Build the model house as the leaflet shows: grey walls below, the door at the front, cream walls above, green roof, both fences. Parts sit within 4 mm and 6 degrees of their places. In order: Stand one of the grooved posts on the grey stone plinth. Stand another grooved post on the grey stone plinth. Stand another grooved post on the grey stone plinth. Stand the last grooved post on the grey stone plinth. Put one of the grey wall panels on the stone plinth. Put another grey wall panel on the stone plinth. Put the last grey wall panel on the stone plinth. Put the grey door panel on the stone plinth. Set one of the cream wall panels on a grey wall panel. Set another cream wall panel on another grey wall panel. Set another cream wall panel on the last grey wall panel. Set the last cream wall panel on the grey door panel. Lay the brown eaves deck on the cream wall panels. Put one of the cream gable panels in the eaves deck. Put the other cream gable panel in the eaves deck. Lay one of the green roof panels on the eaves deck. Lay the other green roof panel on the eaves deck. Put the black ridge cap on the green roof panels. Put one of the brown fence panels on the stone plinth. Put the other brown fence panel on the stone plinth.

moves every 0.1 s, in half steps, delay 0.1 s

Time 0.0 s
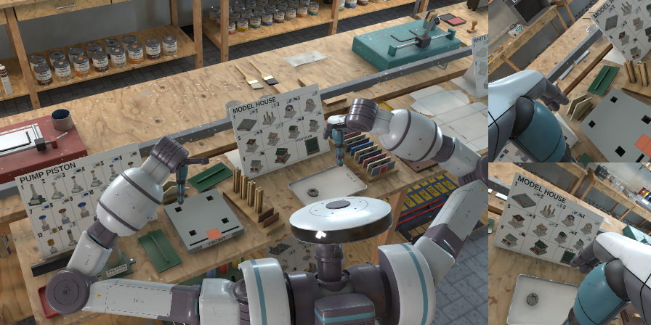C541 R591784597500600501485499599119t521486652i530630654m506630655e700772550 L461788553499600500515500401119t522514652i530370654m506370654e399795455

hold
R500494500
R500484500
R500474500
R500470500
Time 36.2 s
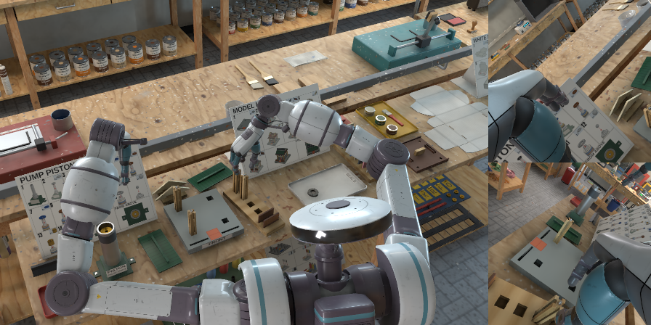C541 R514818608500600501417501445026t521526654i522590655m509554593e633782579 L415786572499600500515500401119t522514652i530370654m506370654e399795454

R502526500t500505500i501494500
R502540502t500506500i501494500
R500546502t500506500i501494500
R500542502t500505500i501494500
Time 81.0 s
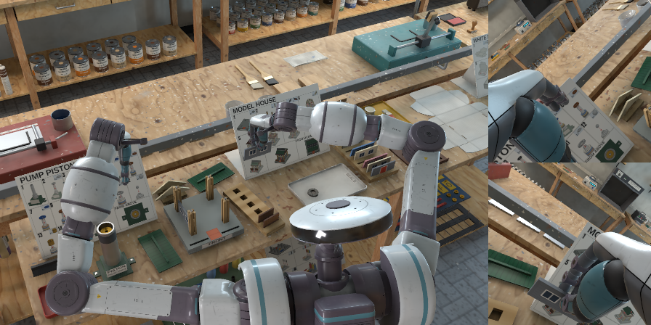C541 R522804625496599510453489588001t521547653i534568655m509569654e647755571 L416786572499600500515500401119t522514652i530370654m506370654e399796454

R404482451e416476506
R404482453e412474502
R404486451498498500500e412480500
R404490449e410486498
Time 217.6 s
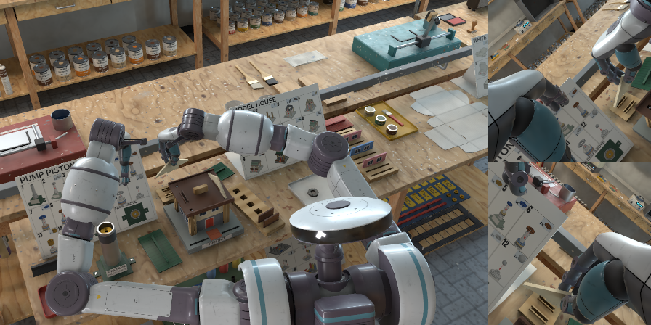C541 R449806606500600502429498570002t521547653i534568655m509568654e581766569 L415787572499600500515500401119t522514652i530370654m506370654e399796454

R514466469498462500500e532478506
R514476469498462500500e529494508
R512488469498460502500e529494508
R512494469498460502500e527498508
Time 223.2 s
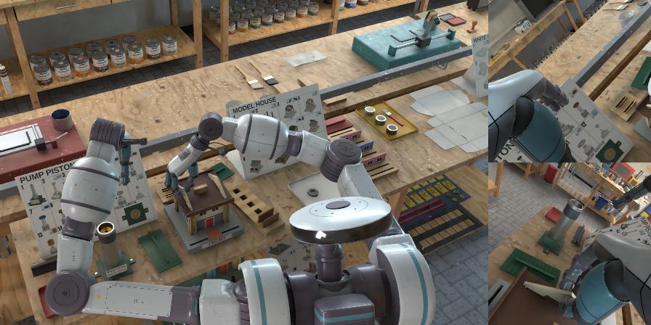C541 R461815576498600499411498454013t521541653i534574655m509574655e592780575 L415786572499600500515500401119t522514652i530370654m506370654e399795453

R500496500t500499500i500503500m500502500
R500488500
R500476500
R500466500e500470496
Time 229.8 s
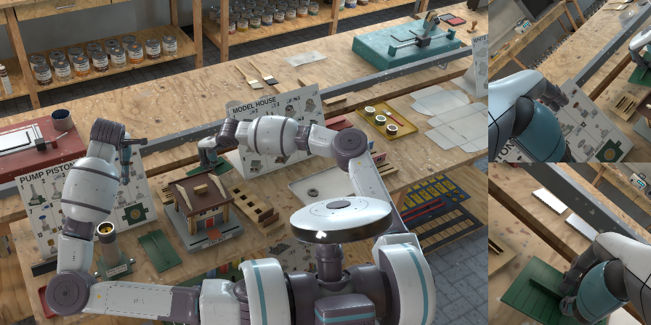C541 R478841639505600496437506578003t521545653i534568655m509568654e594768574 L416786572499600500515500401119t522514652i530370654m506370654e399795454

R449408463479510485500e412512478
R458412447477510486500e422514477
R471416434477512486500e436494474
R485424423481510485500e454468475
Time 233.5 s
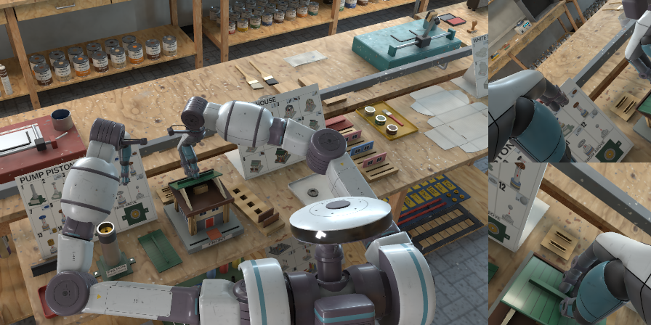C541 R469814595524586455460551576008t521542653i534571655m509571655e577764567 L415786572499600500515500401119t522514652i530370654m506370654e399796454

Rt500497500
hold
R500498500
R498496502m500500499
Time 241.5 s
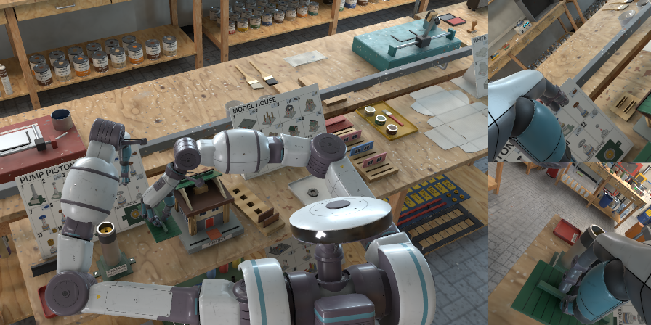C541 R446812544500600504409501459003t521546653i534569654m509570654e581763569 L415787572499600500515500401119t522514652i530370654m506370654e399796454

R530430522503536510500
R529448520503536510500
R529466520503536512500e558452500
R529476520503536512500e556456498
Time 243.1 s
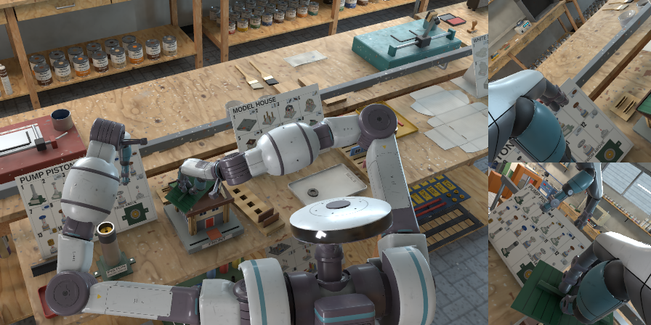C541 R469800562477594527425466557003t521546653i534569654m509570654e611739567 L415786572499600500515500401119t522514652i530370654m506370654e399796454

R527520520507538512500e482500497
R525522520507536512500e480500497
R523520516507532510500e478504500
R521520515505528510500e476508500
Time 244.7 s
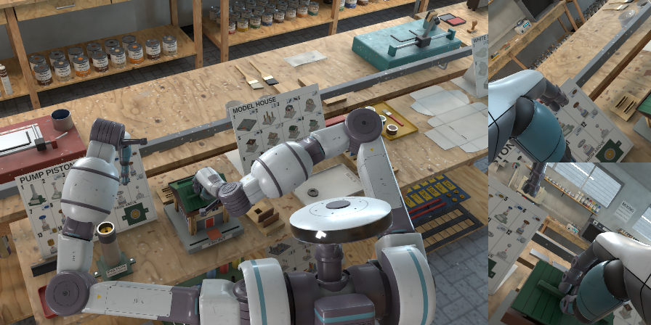C541 R477811569479588543461452579003t521546653i534569654m509570654e602744568 L415787572499600500515500401119t522514652i530370654m506370654e399796454

R502508500
R502506498
hold
R500502500
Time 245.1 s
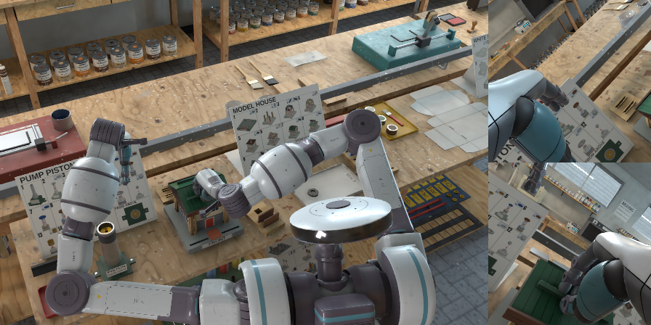C541 R477813569479588543461452579003t521546653i534569654m509570654e601745568 L416786572499600500515500401119t522514652i530370654m506370654e399796454

R500502500
hold
hold
R500500500t500509497i499495498m500496498
R500498500t500503499i500498499m500499499
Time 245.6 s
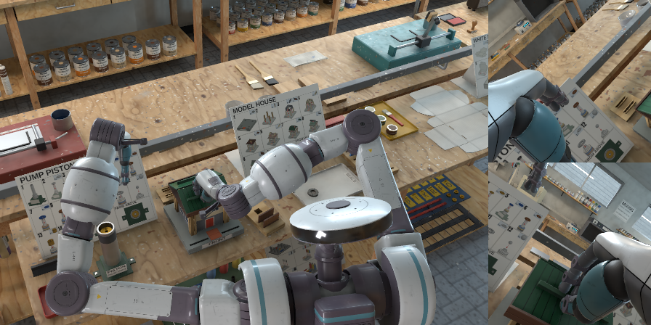C541 R477813569479588543461452579003t521546653i534569654m509570654e601745568 L415786572499600500515500401119t522514652i530370654m506370654e399796454

Rt500499500i500501500m500501500
hold
Rt500499500i500501500m500501500
Ri500501500m500501500
Rt500497500i500503500m500503500
Rt500495500i500506500m500505500
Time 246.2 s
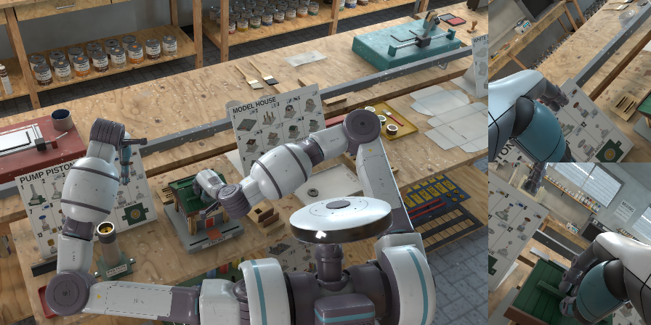C541 R477813569479588543461452579008t521544653i534571654m509572654e601745568 L415786572499600500515500401119t522514652i530370654m506370654e399796454

Rt501496500
hold
hold
Li501500500
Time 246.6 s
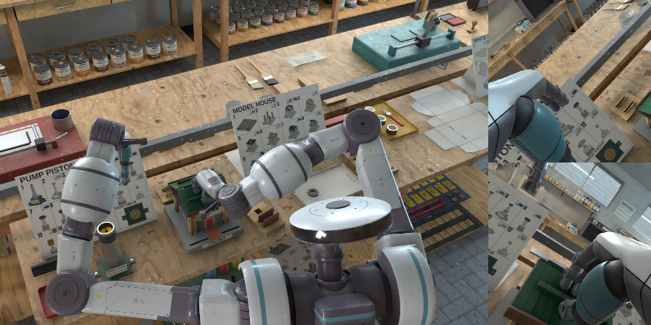C541 R477813569479588543461452579017t521540653i534577654m509577654e601745568 L415786572499600500515500401119t522514652i530371654m506370654e399796454

Li502500500m501500500
Li503500500m503500500
hold
Li502500500
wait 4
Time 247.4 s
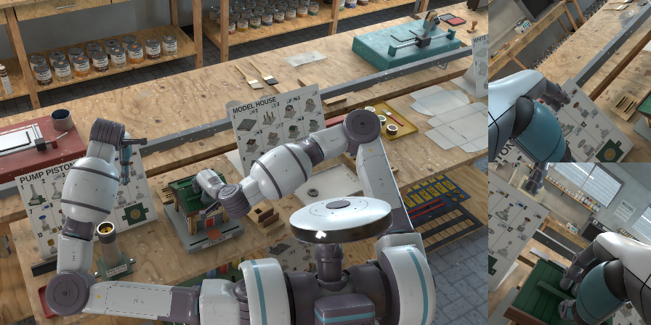C541 R477813569479588543461452579017t521540653i534577654m509577654e601745568 L415786572499600500515500401119t522514652i534371654m509370654e399796454

Le499488492
Le497480482
hold
Le497486486
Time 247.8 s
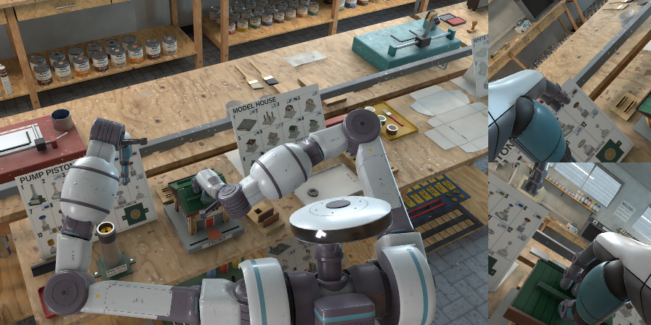C541 R477813569479588543461453579017t521540653i534577654m509577654e601745568 L416787572499600500515500401119t522514652i534371654m509370654e399793452

hold
Le497482486
L500502500502500498500
Le501484488
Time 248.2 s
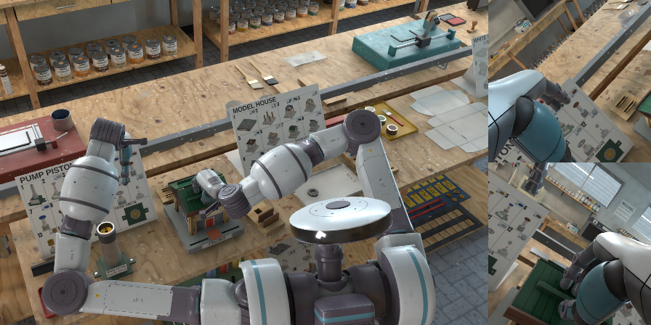C541 R477813569479588543461452579017t521540653i534577654m509577654e601745568 L416786572500600500515500401119t522514652i534371654m509370654e398790449

Re500500500 L500502500e499486490
Le500486494
Re500500500 Le499486492
hold
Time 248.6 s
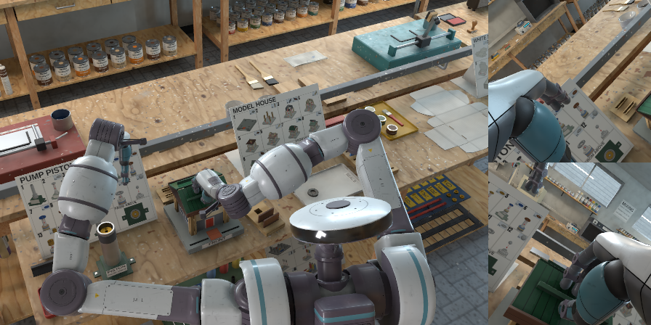C541 R477813569479588543461452579017t521540653i534577654m509577654e601744568 L416787572500600500515500401119t522514652i534371654m509370654e398787448

Le502490494
hold
Re502498500 Le501488492
hold
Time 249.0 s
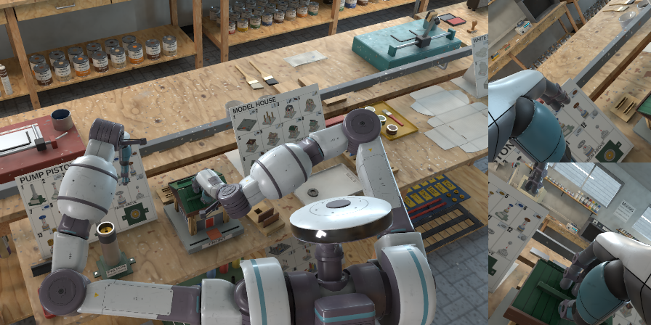C541 R477813569479588543461452579017t521540653i534577654m509577654e601744568 L416787572500600500515500401119t522514652i534371654m509370654e398785446

Le502488494
L500500500
Re498498498 Le502490494
hold
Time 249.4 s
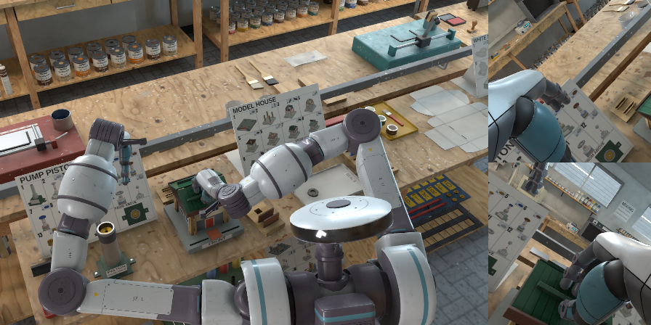C541 R477813569479588543461452579017t521540653i534577654m509577654e601744568 L416787572500600500515500401119t522514652i534371654m509370654e399783445

hold
hold
hold
R502496498 L489510493500498500500t500498501i500505501m500502500
R502492496 L477522484500496500500t500495501i500508501m500506500
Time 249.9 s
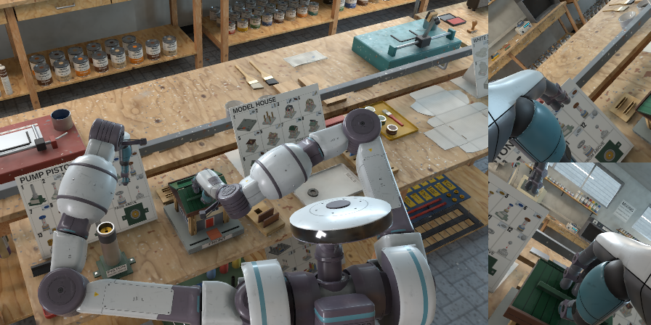C541 R477813569479588543461452579017t521540653i534577654m509577654e601744568 L415786572500600500515500401119t522514652i534371654m509370654e399783444

R504486494 L464532472500494500500t500492501i500511500m500509500
R507480491 L457540465502494500500t500489501i500510500m500510500
R522478496498500500500 L447548460502492500500t500488501i500510500m500511500
R542478503496498498500e550486501 L439556454502492500500i500510500m500511500
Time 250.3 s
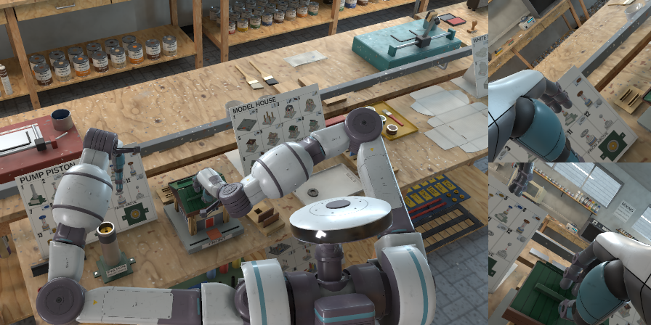C541 R479810568479588543461453579017t521540653i534577654m509577654e604742567 L407794566500600501520501402102t522505653i534384654m509380654e399787434

R565482510494498496500e574482501 L434562450502490500500i500511500m500511500
R581486512494496494500e592486502 L434564446502490502500t500499498i500511500m500511500
R595488511492496495500e610494502 L434564446502490502500t500496499i500511500m500511500e511526433
R605488515490496495500e626498497 L432564449502490502500t500492499i500511500m500511500
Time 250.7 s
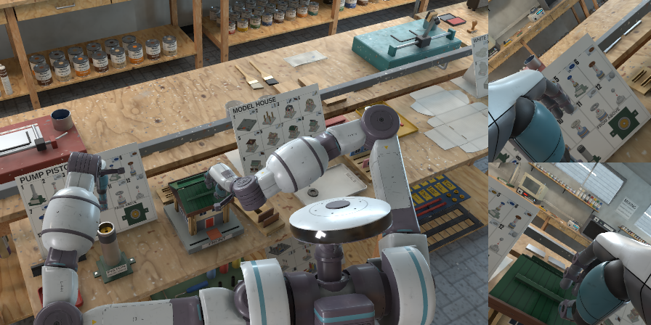C541 R493806569480590539458457580017t521540653i534577654m509577654e623739568 L393807555499600502526502404081t522497654i534398655m509394654e401793419

R609490516489496493500e632500491 L432566449502490500500t499490500i500511500m500511500
R609492516489494493500e631506483 L432568447500488500500t499489500i500511500m500511500
R609492514489494493500e633508475 L432568447500488502500t500489500i500511500m500511500
R609492514489496493500e632520473 L432566449502490502500t500489500i500511500m500511500
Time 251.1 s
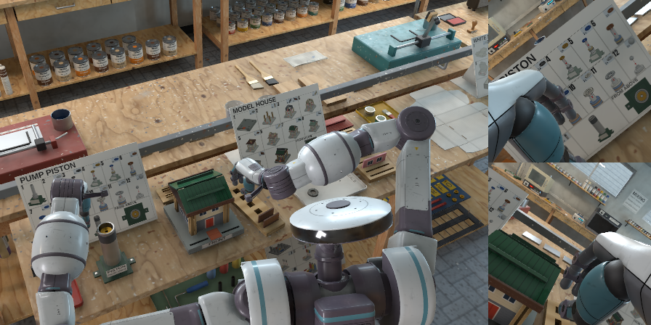C541 R516804572483593532453464581017t521540653i534577654m509577654e651741564 L379821545499600503534503406055t521485653i534412655m509408654e404797407

R609492514489496493500e631548477 L432568449502490502500t500489500i500505500m500511500
R609494516489496493500 L434568450502490502500t500489500i500505500m500505500
R612498518489496493500 L443564456502492500500t500489500i500504500m500505500
R609496516489494493500 L451556463502492500500t500489500m500504500
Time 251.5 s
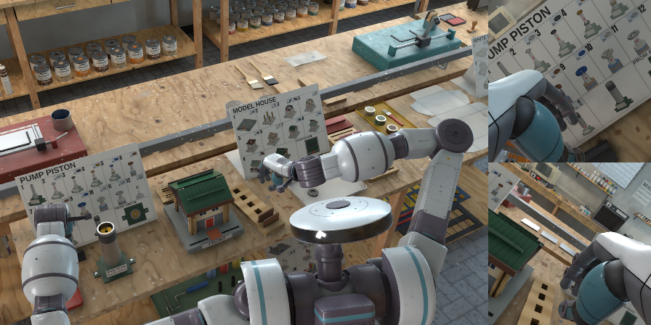C541 R540803575487596525449472582017t521540653i534577654m509577654e679750557 L365836534498600504540505409032t521472653i534420655m509419655e407799398

R609496516489494493500e616526432 L462546471t500498499m500503499
R609496516489496493500 L475538480500496502500t501489497i499507498m500508498
R609496516489496493500 L487528489t500499500i500500499m501501500
R607496517489494493500 L496516496t500498501i500499500
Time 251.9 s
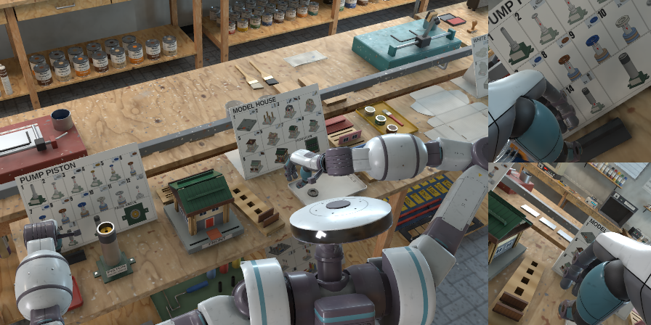C541 R564802578491598517445480581017t521540653i534577654m509577654e703757542 L357845529498600505544505410016t522462652i533426654m509425653e409799395

R609496516489494493500e581558432 L500508502t499503501m500497501
R609496516489496493500 L500502502t501491498i500504500m499504499
R609496516489496493500 Lt500499500i500499500m500499500
R607496517491496493500 Lt500495499i500501499m500501499
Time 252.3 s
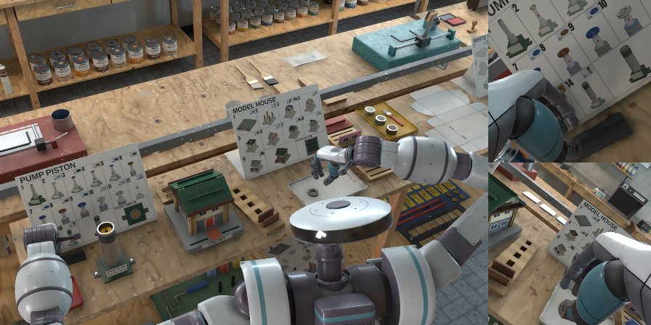C541 R587802581495599510441489580017t521540653i534577654m509577654e719769527 L357846529498600505544505410014t522459652i533426654m509425654e409799395

R599496515491496493500 Lt499503502i500497501m500497501
R587498514491496493500e536520445 Lt499502501
R571498511494496494500
R557498510494498496500 Lt500501500
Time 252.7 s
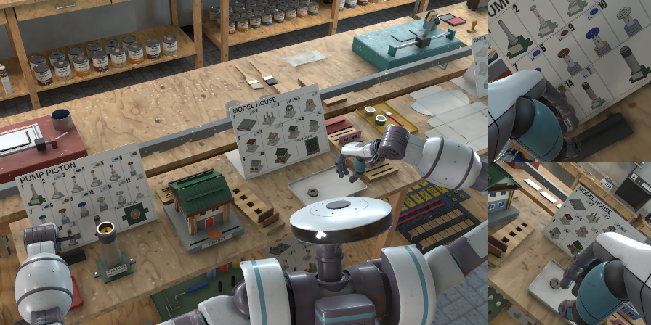C541 R608801583499600504438496578017t521540653i534577654m509577654e728774514 L357846529498600505544506410018t521461653i533423655m509423654e409799395

R541500507496498496500
R526500504
R512500501
hold
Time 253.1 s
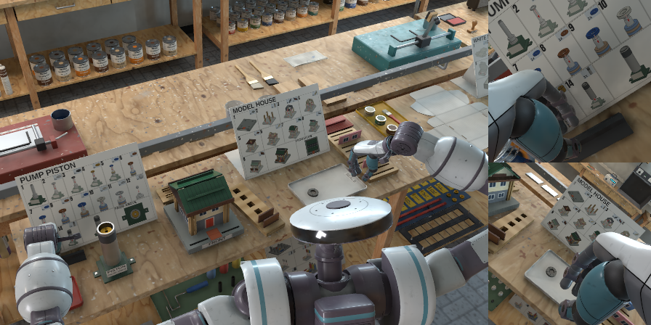C541 R616801584500600502437499577017t521540653i534577654m509577654e730777511 L357846529498600505544505410018t521461653i533423655m509423655e409799395

hold
hold
L500512502
L498524504498502500500
L498530504e498508506
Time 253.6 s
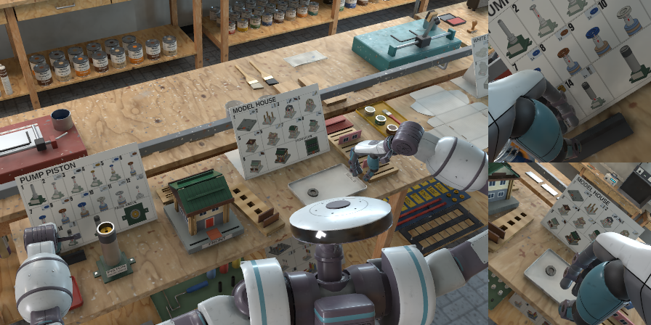C541 R616801584500600502437499578017t521540653i534577654m509577654e730777511 L357849529498600504543505410018t521462653i533423655m509423655e408799395

L498530502e500506500
L498522500e500500500
L500514498
hold
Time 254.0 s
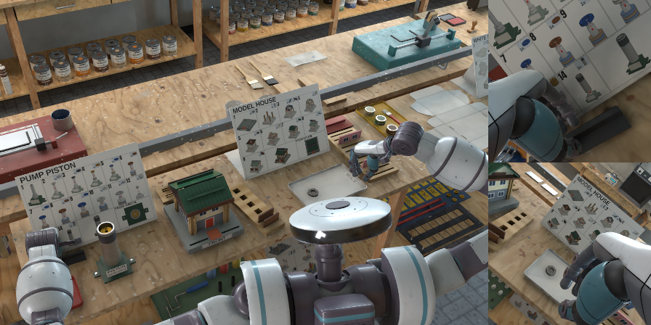C541 R616801584501600502437499578017t521540653i534577654m509577654e730777511 L357853529498600504543505410018t521462653i533423655m509423655e408800396

hold
hold
Lt500496500i500505500m500504500
Lt500494500i500506500m500505500
Li500507500m500505500
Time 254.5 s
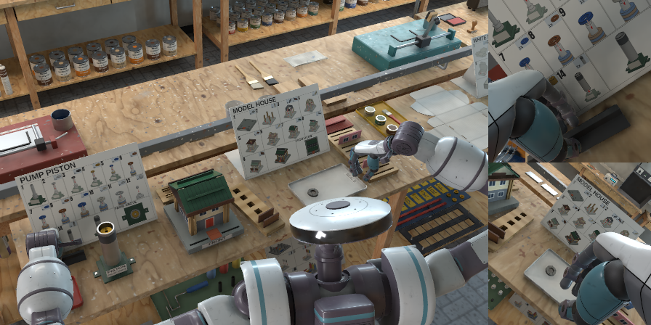C541 R616801584501600502437499578017t521540653i534577654m509577654e730777511 L357854529498600504543505410015t521460653i534425655m509425655e408800395

Lt500495500i500507500m500505500
Lt500499500i500503500m500505500
L500502500i500503499m500501500
Lt501494498i499504498m500502498
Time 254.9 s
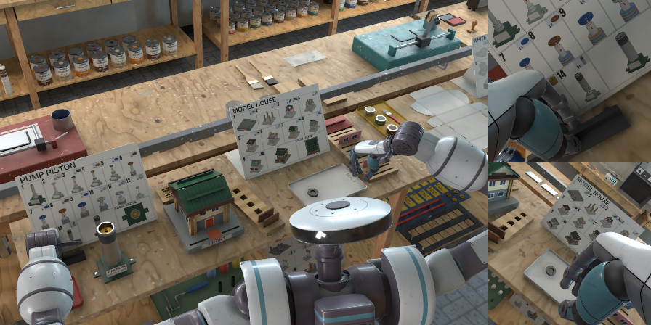C541 R616801584500600502437499578017t521540653i534577654m509577654e730777511 L357854529498600504543505410007t521458654i534430656m509430655e408800396

Lt501488497i499506498m500503498
Lt501486495i499507497m500505497
Lt501487496
Lt501487496i498508498
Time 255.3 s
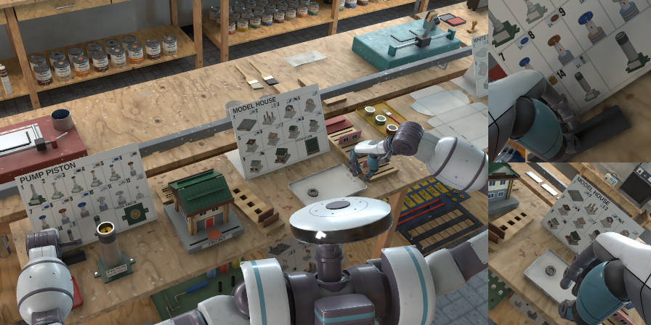C541 R616801584500600502437499578017t521540653i534577654m509577654e730777511 L357854529498600504543505410005t521456653i534431655m509429654e408800395

Li498507498
Lt502487496
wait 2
L500496500
L500492500
L500486500
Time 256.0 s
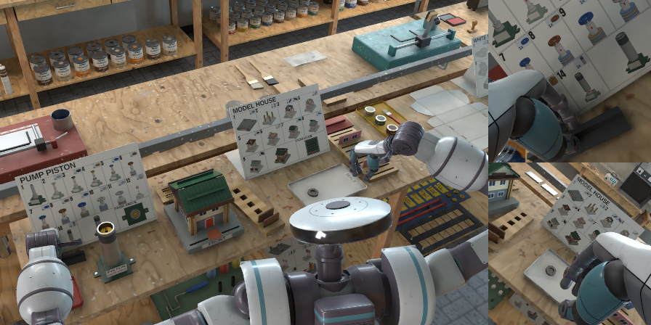C541 R616801584501600502437499578017t521540653i534577654m509577654e730777511 L357853529498600504543505410005t521456653i534431655m509429654e408799395

L502480502
L506468504
L513456509
L526444522e495504514
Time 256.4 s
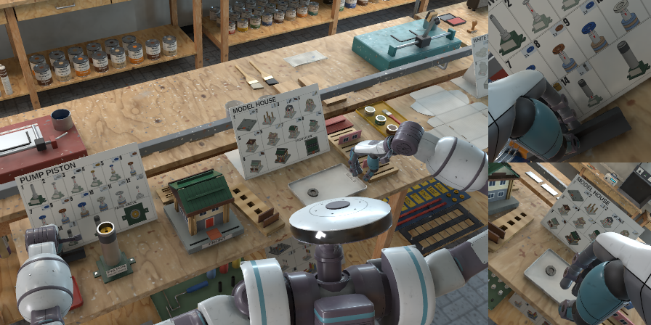C541 R616801584501600502437499578017t521540653i534577654m509577654e730777511 L358847530497600504543505410005t521456653i534431655m509429654e408799396

L541442535
L555438548500498500500
L568442555
L572444561
